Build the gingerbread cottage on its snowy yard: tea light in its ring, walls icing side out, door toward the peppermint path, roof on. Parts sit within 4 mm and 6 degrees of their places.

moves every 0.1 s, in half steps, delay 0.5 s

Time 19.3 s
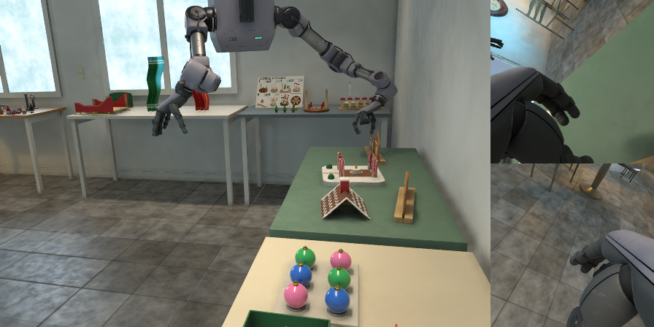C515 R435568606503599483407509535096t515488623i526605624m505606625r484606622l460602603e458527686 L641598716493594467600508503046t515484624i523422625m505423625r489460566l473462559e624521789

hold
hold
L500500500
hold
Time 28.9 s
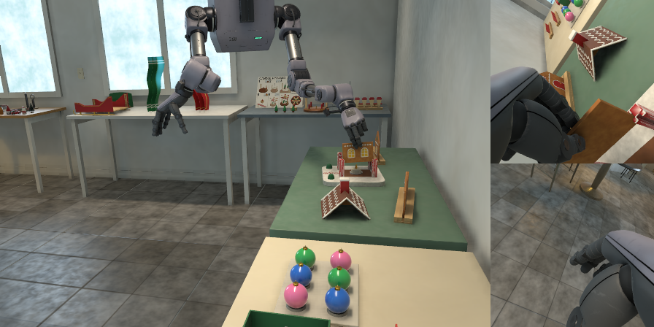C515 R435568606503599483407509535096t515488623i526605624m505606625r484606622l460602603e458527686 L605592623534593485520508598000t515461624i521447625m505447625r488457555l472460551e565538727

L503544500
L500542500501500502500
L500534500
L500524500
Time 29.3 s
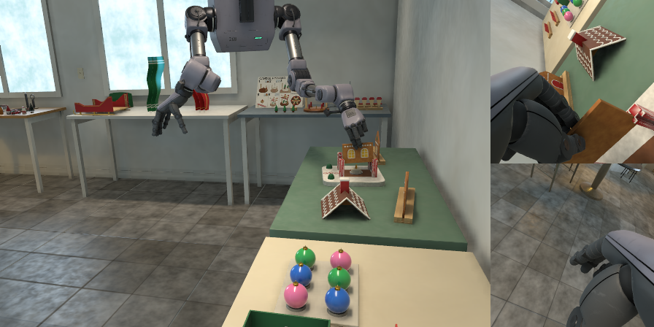C515 R435568606503599483407509535096t515488623i526605624m505606625r484606622l460602603e458527686 L605593623532594486520507598000t515461624i521447625m505447625r488457555l472460551e566538726

L498518501
L500510500
L499506498
hold
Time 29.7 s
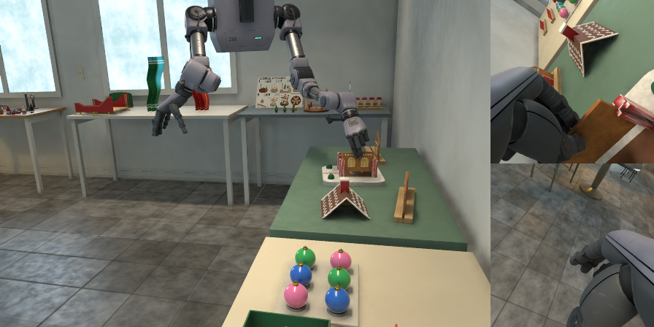C515 R435568606503599483407509535096t515488623i526605624m505606625r484606622l460602603e458527686 L606602623528595487520508598000t515461624i521447625m505447625r488457555l472460551e569536724

hold
hold
L500502500t502487495i499509496m500505497
L500504500t500501500i500501500m500501500
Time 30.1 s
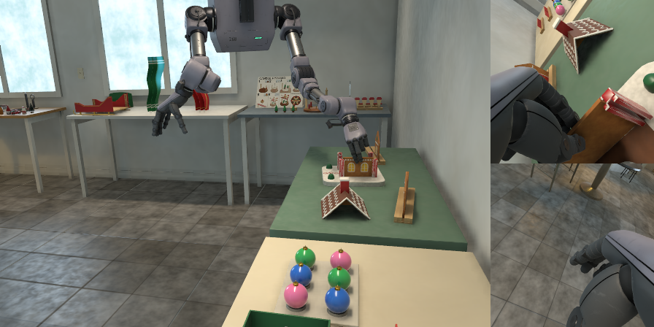C515 R435568606503599483407509535096t515488623i526605624m505606625r484606622l460602603e458527686 L606606623528595487520507598000t515461624i521447625m505447625r488457555l472460551e569534722

L500502500i500499500m500499500
L500500503i500499500
L500496503t500499500i500499500m500499500
L500490500t500500499i500499500m500499500
L500478500t500504500i500495500m500495500r500500501
L500466500500498500500t500507500i501492500m500493500r500502505l500501504
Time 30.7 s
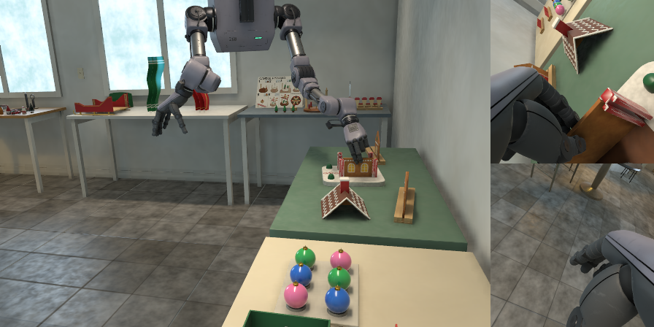C515 R435568606503599483407509535096t515488623i526605624m505606625r484606622l460602603e458527686 L606606623528595487520508598002t515463624i521446626m505447625r488457555l472460551e569534722

L501456502501490504500r500501505l501503505
L501452502500480510500t500502500r500501505l501502506
L502464509501470514500i500499499r500501505l500501504
L503478513501464517500r500501505l500500503
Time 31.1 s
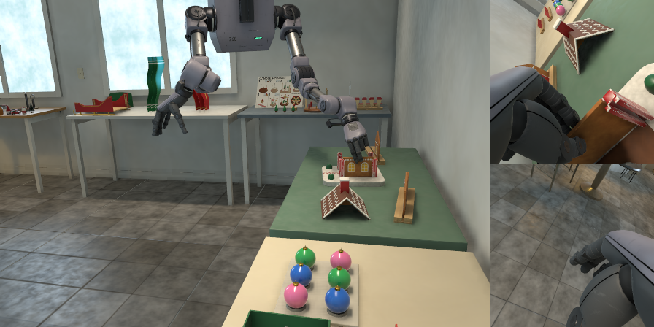C515 R435568606503599483407509535096t515488623i526605624m505606625r484606622l460602603e458527686 L606603623528595487520508598005t515464624i521444626m505444625r488457555l472460551e569535723

L502490512500468516500r500501504l500500502
L502498509499476511500
L499502506499488506500l500500501
hold
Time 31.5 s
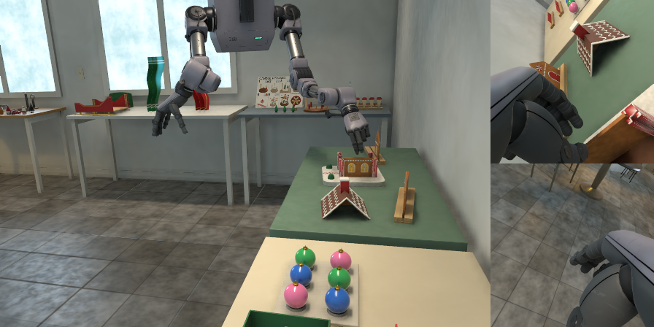C515 R435568606503599483407509535096t515488623i526605624m505606625r484606622l460602603e458527686 L606595624524596490508508599017t515470624i522437626m505438625r488458561l473462556e567537725

L500500500500500500500
hold
B501500500
B507501500
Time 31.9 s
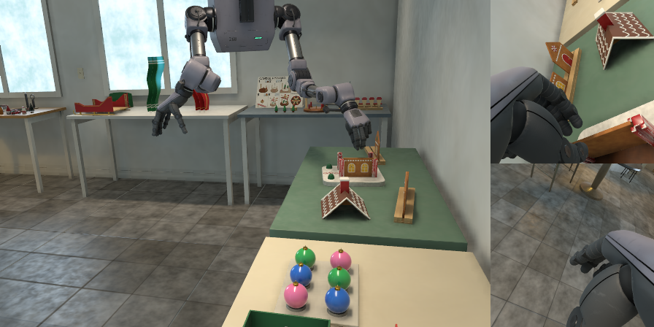C515 R435568606503599483407509535096t515488623i526605624m505606625r484606622l460602603e458527686 L606593626516599494486508599016t515469624i522437625m505438625r489460566l473462559e566538727

B518503500
B531504500
B542505500
B552506500
B557507500
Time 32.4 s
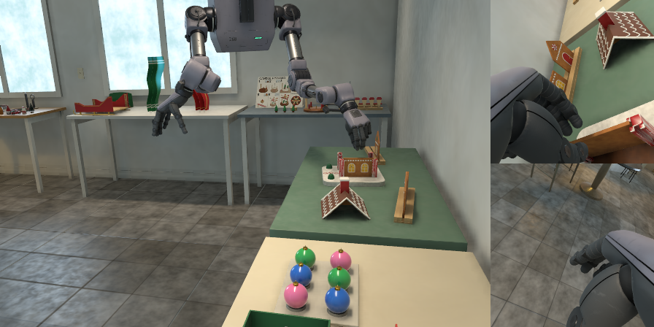C515 R435568605503599483407509535096t515488623i526605624m505606625r484606622l460602603e458527686 L606594626516599494486508599016t515469624i522437625m505438625r489460566l473462559e566538727

B562508500
B562508500
B558508501
B552507501
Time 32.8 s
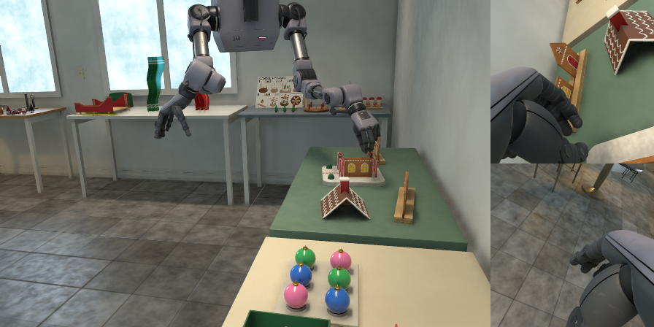C515 R442568589503599483407509535096t515488623i526605624m505606625r484606622l460602603e465527669 L612593609516599494486508599016t515469624i522437625m505438625r489460566l473462559e573538710

B544506500
B535504500
B524503500
B511501500
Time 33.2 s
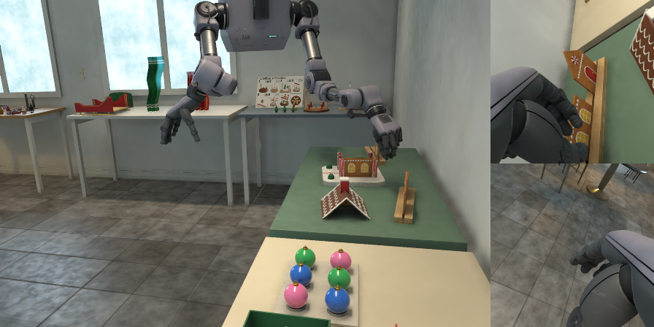C515 R453568563503599483407509535096t515488623i526605624m505606625r484606622l460602603e475527643 L623593583516599494486508599016t515469624i522437625m505438625r489460566l473462559e583538684

hold
hold
hold
hold
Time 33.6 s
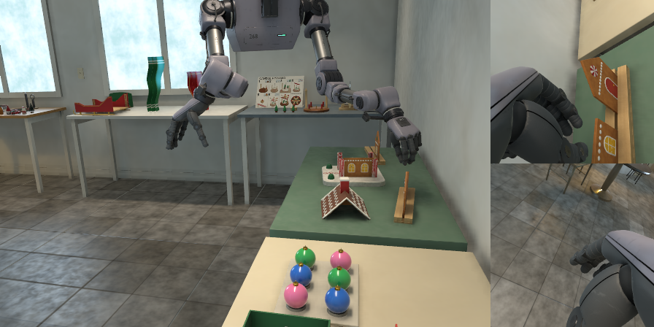C515 R459568548503599483407509535096t515488623i526605624m505606625r484606622l460602603e481527630 L629593569516599494486508599016t515469624i522437625m505438625r489460566l473462559e588538671

hold
hold
L504498502499488506500
L505498503497474513500
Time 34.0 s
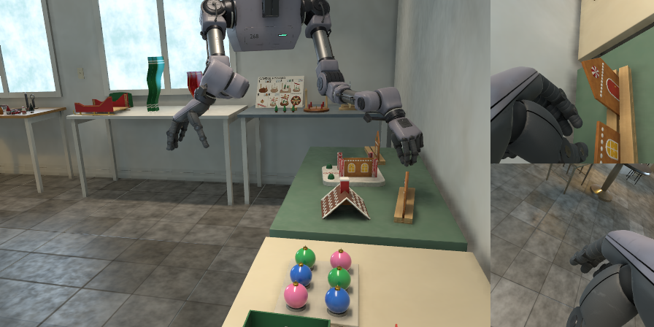C515 R459568547503599483407509535096t515488623i526605624m505606625r484606622l460602603e481527628 L629593568516599494486508599016t515469624i522437625m505438625r489460566l473462559e589538669

L508502506493458519500
L510508510489448522500
L510510510487444521500
L509510511484444521500
L509510511483446520500
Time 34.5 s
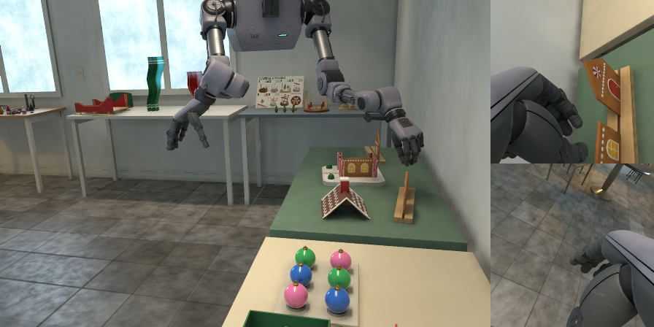C515 R459568547503599483407509535096t515488623i526605624m505606625r484606622l460602603e481527628 L630593568513599495479508597016t515469624i522437625m505438625r489460566l473462559e589538669

L508510509483450517500
L506514508480450514500
L505520509481454511500
L502520506485464507500
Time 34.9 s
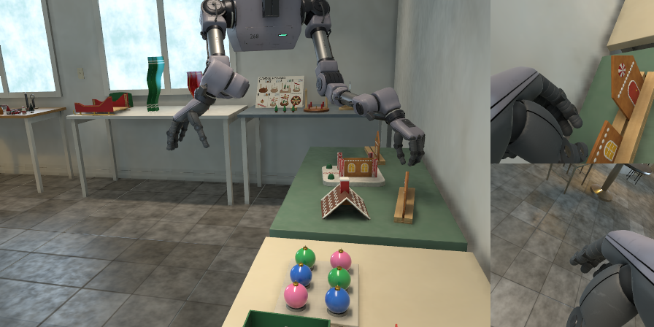C515 R459568547503599483407509535096t515488623i526605624m505606625r484606622l460602603e481527627 L631595570500599488442509581016t515469624i522437625m505438625r489460566l473462559e588540671

L501518502488476505500
L500514500493486504500
L500512503498494501500
L500506500
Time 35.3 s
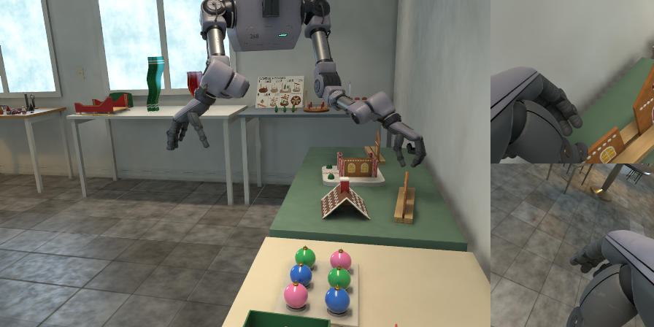C515 R459568547503599483407509535096t515488623i526605624m505606625r484606622l460602603e481527627 L632597571495597476418510556016t515469624i522437625m505438625r489460566l473462559e587541673

hold
hold
hold
L500512500498498501500
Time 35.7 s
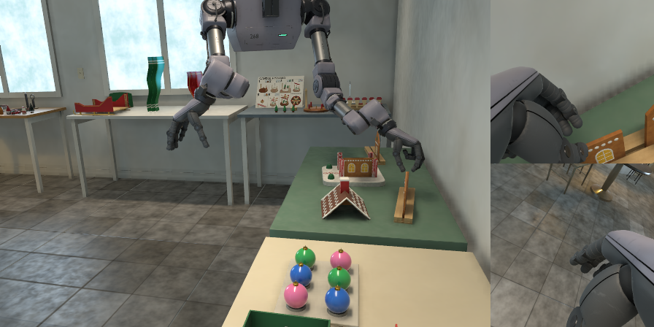C515 R459568547503599483407509535096t515488623i526605624m505606625r484606622l460602603e481527627 L633601572497594466408510538016t515469624i522437625m505438625r489460566l473462559e586541673

L501526502
L501530502
L501528502501500502500
L500522500
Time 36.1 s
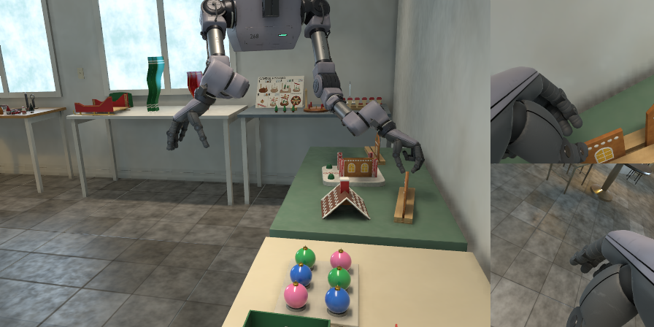C515 R459568547503599483407509535096t515488623i526605624m505606625r484606622l460602603e481527627 L633602572497594466408510537016t515469624i522437625m505438625r489460566l473462559e586541673

L500516500
L500510500
hold
hold
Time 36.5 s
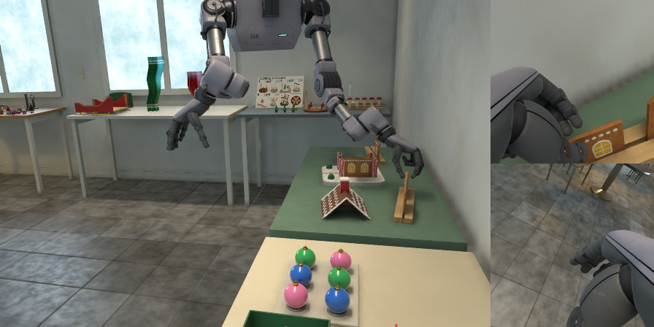C515 R459568547503599483407509535096t515488623i526605624m505606625r484606622l460602603e481527627 L633607572497594466407510536016t515469624i522437625m505438625r489460566l473462559e587540671

hold
Lt500497500i500501500m500503500
Lt500496500i500503500m500504500
Lt500496500m500505500
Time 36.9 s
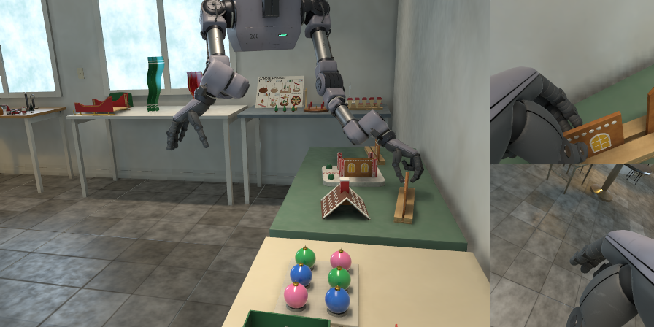C515 R459568547503599483407509535096t515488623i526605624m505606625r484606622l460602603e481527628 L633610572496594466407509536016t515469624i522437625m505438625r489460566l473462559e588539670

Lt500496500i500503500m500505500
Lt500496500i500503500m500505500
Lt500496500i500503500m500505500
Lt500496500i500503500m500505500
Lt500501500i500503501m500500499
L500502500i500503500m500499499
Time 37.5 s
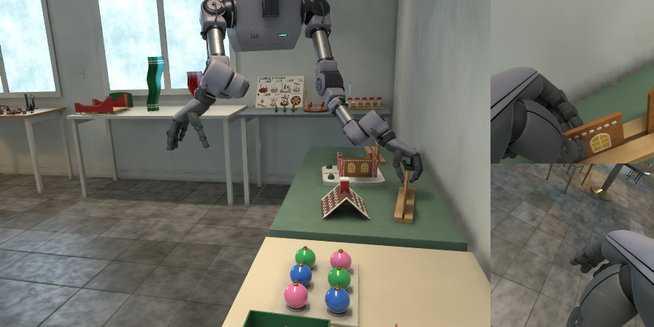C515 R459568547503599483407509535096t515488623i526605624m505606625r484606622l460602603e481527627 L633610572496594466407509536009t515465624i522440625m505442625r489460566l473462559e588539670

Li500505500
Lt501494498i500502499m500503499
Lt502483494i499507497m500508496r500500498l500500498
Lt503473489i499511495m500512494r500500497
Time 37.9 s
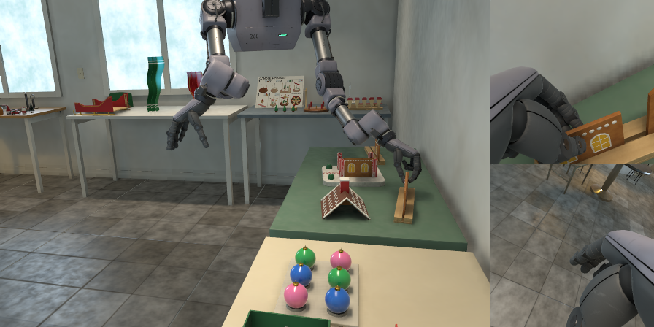C515 R459568547503599483407509535096t515488623i526605624m505606625r484606622l460602603e481527627 L633610572496594466407509536003t514463625i521444625m505446626r489460566l473462559e588539670

Lt504472488i499513494m500513493l500500497
L500494500r500500497
L500488500t504474488r500500497l500500498
L500480500m500514493l500500498
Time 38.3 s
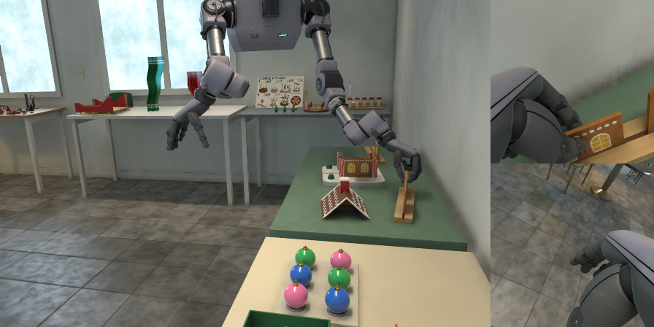C515 R459568547503599483407509535096t515488623i526605624m505606625r484606622l460602603e481527627 L633610572496594466407509536002t515463624i521446625m505446625r489460566l473462559e588539670

L500472500r500500497l500500498
L499466498
L499466498i499514494r500499497l500499498
L500474500
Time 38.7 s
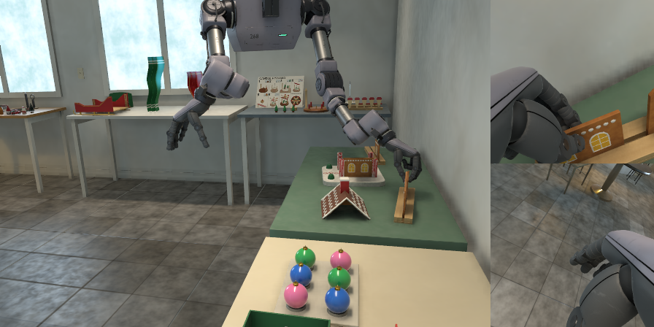C515 R459568547503599483407509535096t515488623i526605624m505606625r484606622l460602603e481527627 L633609572496594466407509536000t514460624i521446625m505446625r489460562l473462556e588539670

hold
L500496500r500499499l500499498
hold
hold
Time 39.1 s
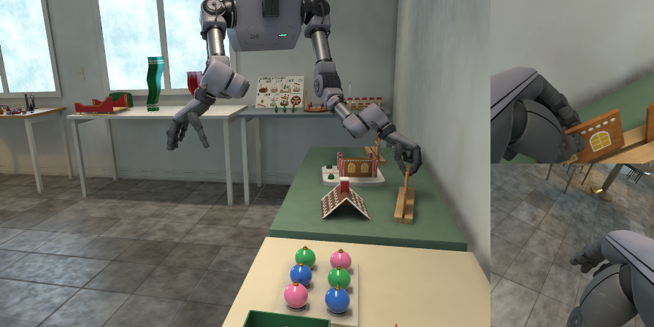C515 R459568547503599483407509535096t515488623i526605624m505606625r484606622l460602603e481527627 L633603572496594466407509536000t514460624i521446625m505447625r489460559l473462554e586540672

L500474503500502500500
L496450511500508500500
L489444537502520499500
L482454567502530499500
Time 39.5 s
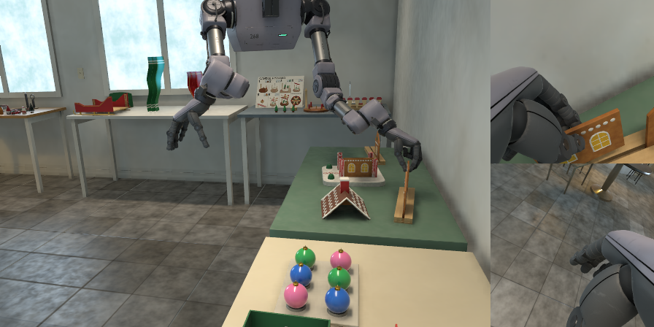C515 R459568547503599483407509535096t515488623i526605624m505606625r484606622l460602603e481527627 L633600572496594466407509536000t514460624i521446625m505447625r488458557l472461552e586541673

L478462586502540499500
L474466591502546499500
L472470601502554496500
L470474608502560496500
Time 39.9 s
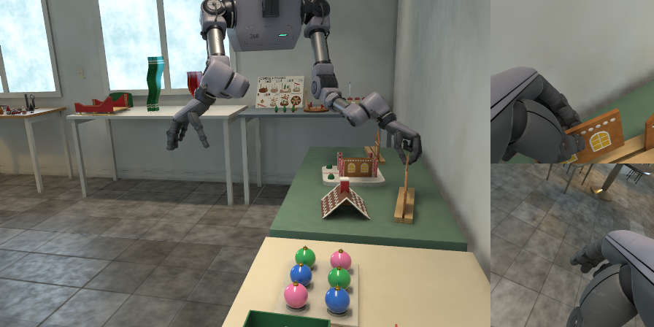C515 R459568547503599483407509535096t515488623i526605624m505606625r484606622l460602603e481527627 L632592576494594467410510543000t514460624i521446625m505447625r488458556l472461551e583544679

L470478611503562497500
L467482611502564499500
L466488609500562497500
L467494613500564497500
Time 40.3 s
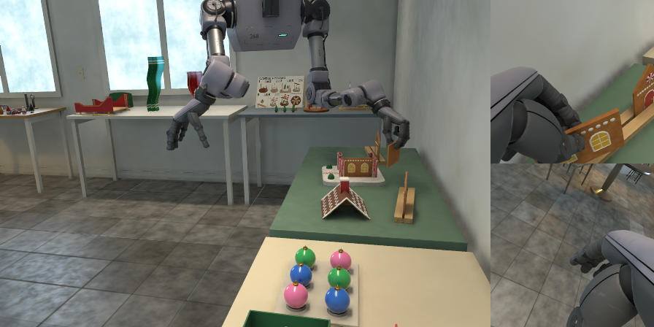C515 R459568547503599483407509535096t515488623i526605624m505606625r484606622l460602603e481527627 L626584596486595471430511571000t514460624i521446625m505447625r488458556l472461551e583552702

L466500616502562499500
L468504609502554499500
L475514589500542500500
L485524557501526502500
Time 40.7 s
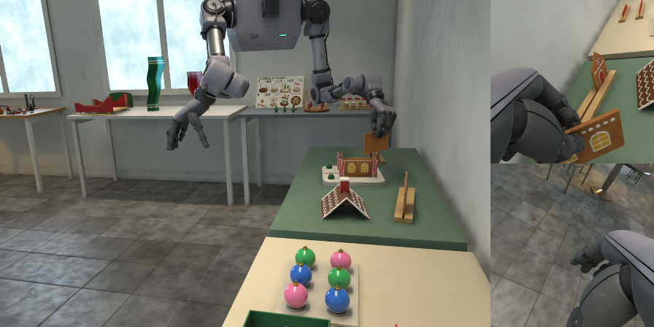C515 R459568547503599484407509535096t515488623i526605624m505606625r484606622l460602603e481527627 L618580621478596481470512595000t515460624i521446625m505447625r488458556l472461551e595551729

L492524528501514502500
L499520508
L503514500
Lt504475489m500514492r500499499l500499500
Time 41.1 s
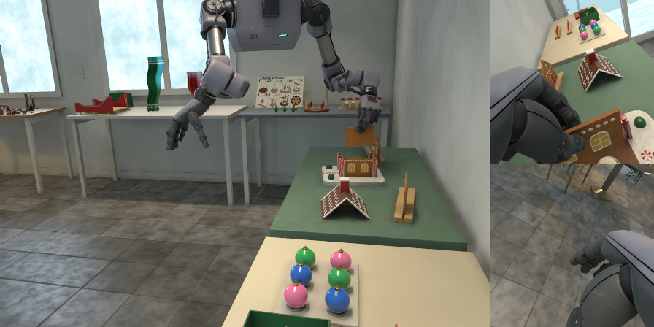C515 R459568547503599484407509535096t515488623i526605624m505606625r484606622l460602603e481527627 L611580642475596491507512599000t515460624i521446625m505447625r488458556l472461551e611541749

L500502500
hold
hold
hold
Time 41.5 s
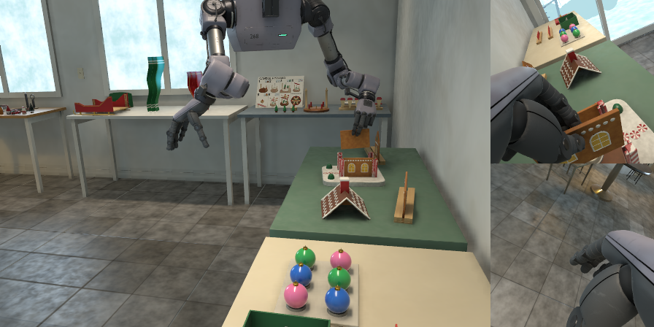C515 R459568547503599483407509535096t515488623i526605624m505606625r484606622l460602603e481527627 L610585648474596493516511598000t515460624i521446625m505447625r488458556l472461551e616536755

L502500499500502500500
L502502499500504500500
L502504499
L500506500
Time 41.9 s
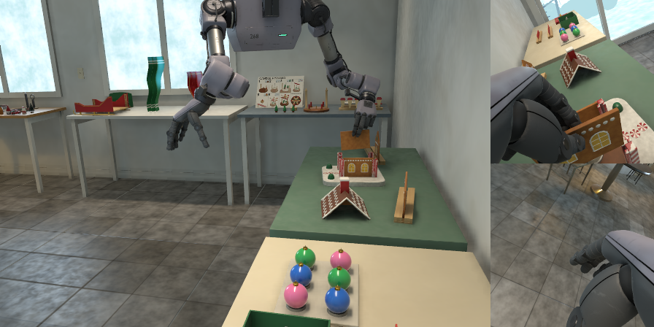C515 R459568547503599483407509535096t515488623i526605624m505606625r484606622l460602603e481527627 L610586648473596493516511598000t515461624i521446625m505447625r488457556l472460551e616536755

L500508500
L500508500
L500508500
L500508500
L497508500
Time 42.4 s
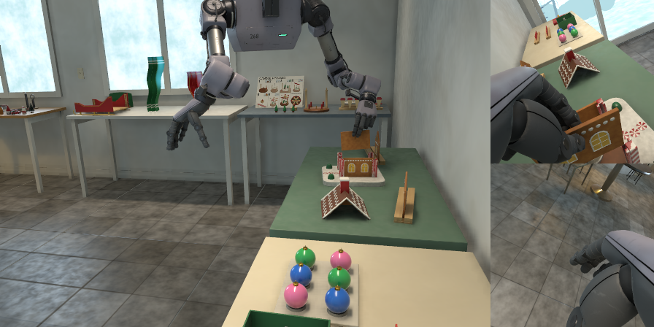C515 R459568547503599483407509535096t515488623i526605624m505606625r484606622l460602603e481527628 L610586648473596494518511598000t515461624i521446625m505447625r488457556l472460551e616536754

L497508500
L497508500
L498508501
L501510502501500502500
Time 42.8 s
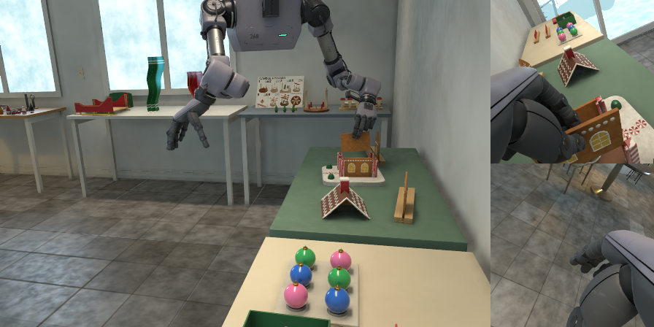C515 R459568547503599483407509535096t515488623i526605624m505606625r484606622l460602603e481527627 L610588648473596494518511598000t515461624i521446625m505447625r488457556l472460551e615537754

L504512499501500504500
L504508499
hold
hold
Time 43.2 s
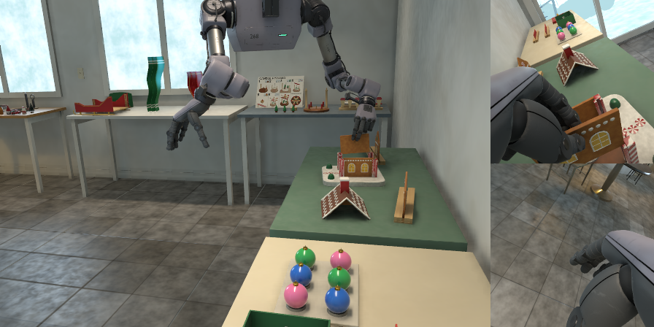C515 R459568547503599483407509535096t515488623i526605624m505606625r484606622l460602603e481527628 L609590648473596494518511598000t515461624i521446625m505447625r488457556l472460551e613538753

hold
L503512497502502506500
L506526498505502512500
L506538498
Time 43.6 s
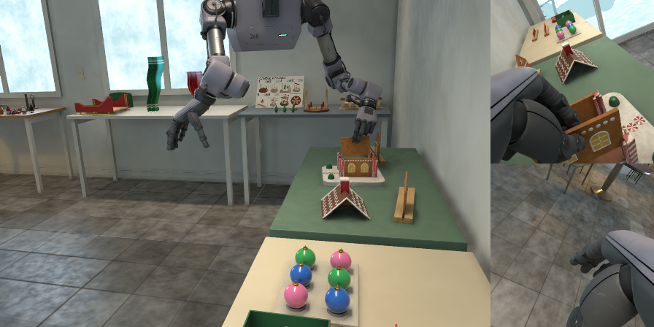C515 R459568547503599483407509535096t515488623i526605624m505606625r484606622l460602603e481527627 L610592648472596494518511598000t515461624i521446625m505447625r488457556l472460551e614538753

L502544499
L497542500
L500536500500500500500
L500528500
